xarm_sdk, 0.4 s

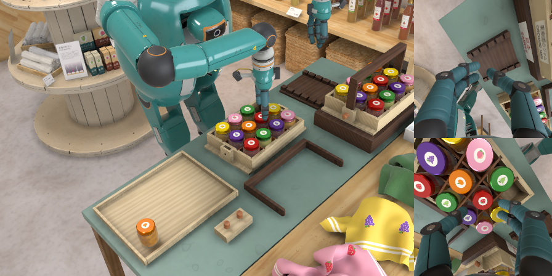R 403 -26 905, -2 3 -100, -74 67 4, 54, tips 0 -37 145, 12 35 147, -12 35 147. L 340 296 962, -1 0 -100, 87 -50 -1, 12, tips 0 15 146, 12 -14 147, -12 -14 146. Base. Camera 1131 -807 1711, -60 46 -65, 66 74 -8
right.set_servo_cartesian([402.7, -26.4, 904.8, 178.0, 0.8, -132.4])
right.set_gripper_position(367)
right.move_thumb(0.0, -36.6, 145.2)
right.move_index(11.5, 35.1, 146.8)
right.move_middle(-11.5, 34.7, 146.7)
left.set_servo_cartesian([340.5, 296.0, 961.5, -179.5, 0.3, 60.0])
left.set_gripper_position(78)
left.move_thumb(0.0, 15.0, 145.8)
left.move_index(11.5, -13.6, 146.6)
left.move_middle(-11.5, -13.8, 146.2)
base.move(0.0, 0.0, 0.0)

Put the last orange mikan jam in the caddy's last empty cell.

right.set_servo_cartesian([417.5, -124.3, 913.9, 178.0, 0.6, -133.1])
right.set_gripper_position(368)
right.move_thumb(0.0, -36.5, 145.2)
right.move_index(11.5, 35.7, 146.8)
right.move_middle(-11.5, 34.8, 146.7)
left.set_servo_cartesian([340.5, 295.9, 961.4, -179.5, 0.3, 60.0])
left.set_gripper_position(79)
left.move_thumb(0.0, 14.9, 145.9)
left.move_index(11.5, -12.9, 146.6)
left.move_middle(-11.5, -13.1, 146.2)
